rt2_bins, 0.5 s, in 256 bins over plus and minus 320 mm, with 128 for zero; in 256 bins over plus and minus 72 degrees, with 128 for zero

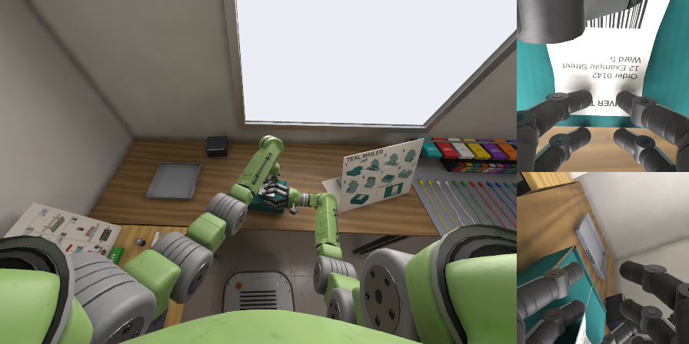R 463 -48 135, 21 97 -10, 36 2 93, 29, tips 19 -23 147, 18 22 147, -18 23 147, -18 -25 147. L 572 -64 93, 5 -1 -100, 20 98 0, 19, tips 18 18 147, 18 -17 147, -18 -18 147, -18 18 147. Base. Camera 103 -3 831, 57 -1 -82, -2 -100 0

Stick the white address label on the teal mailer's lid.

0 109 111 131 123 123 128 194 128 128 128 128 128 128 128 128 128 128 130 128 126 128 136 128 128 128 204 128 128 128 128 128 128 128 128 128 128 128 128 128 128 128
